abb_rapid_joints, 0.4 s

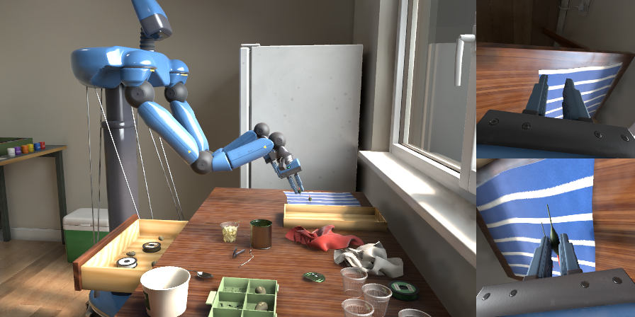R joints -17 35 77 -6 -88 -77, 695 -56 809, 42 2 -91, -91 -4 -42, 16. L joints -8 20 106 0 -98 -80, 617 140 835, 46 -7 -89, 89 4 46, 26. Torso joints 541. Base. Camera 718 -1664 1215, -17 97 -17, 99 17 0
T_ROB_R: MoveAbsJ [-16.5,34.6,77.3,-5.8,-88.0,-77.2], vmax, fine, tool0;
T_ROB_R: g_MoveTo 16.4;
T_ROB_L: MoveAbsJ [-8.0,20.2,105.6,0.1,-98.0,-80.5], vmax, fine, tool0;
T_ROB_L: g_MoveTo 26.1;
Set_torso [541.2];
Set_base [0.0,0.0,0.0];

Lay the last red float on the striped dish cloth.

T_ROB_R: MoveAbsJ [-18.1,38.3,66.6,-6.4,-81.0,-75.0], vmax, fine, tool0;
T_ROB_R: g_MoveTo 13.9;
T_ROB_L: MoveAbsJ [-7.8,19.9,105.9,0.1,-98.3,-80.7], vmax, fine, tool0;
Set_base [-0.1,0.0,0.0];
